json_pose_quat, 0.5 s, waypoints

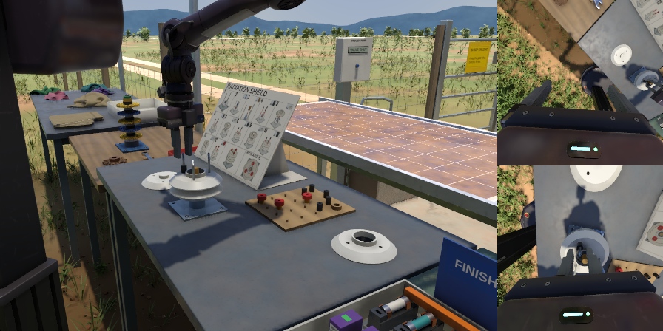R 361 -99 148, 0 0 -100, 91 -42 0, 24. L 461 318 443, 0 0 -100, 0 -100 0, 110. Base. Camera -511 -593 440, 89 32 -32, 34 -94 0
{"right": {"position": [0.361, -0.099, 0.148], "rotation": [0.002, -0.844, -0.537, 0.000], "gripper": 0.024}, "left": {"position": [0.461, 0.318, 0.443], "rotation": [0.001, 1.000, 0.000, -0.001], "gripper": 0.110}, "base": [0.000, 0.000, 0.000]}

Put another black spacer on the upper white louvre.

{"right": {"position": [0.405, -0.182, 0.173], "rotation": [0.002, -0.844, -0.536, 0.001]}, "left": {"position": [0.461, 0.317, 0.443], "rotation": [0.000, 1.000, 0.000, 0.000]}}
